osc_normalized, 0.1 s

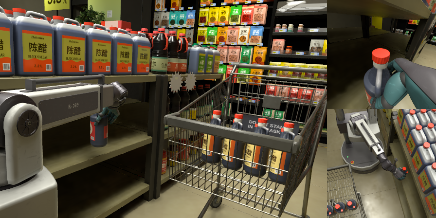R 625 318 658, -25 47 -84, 90 43 -3, 67, tips 14 8 123, 21 92 122, 5 89 123, -13 86 120, -28 87 105. Camera -180 -579 966, 82 54 -19, 56 -82 7

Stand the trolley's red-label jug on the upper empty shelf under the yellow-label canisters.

[0.003, 0.135, -0.049, 0.000, 0.000, 0.000, -0.14, 0.006, -0.001, 0.000, 0.000, 0.000, 0.000, 0.000, 0.000, 0.000, 0.000, 0.000, 0.000, 0.000, 0.000, 0.000]
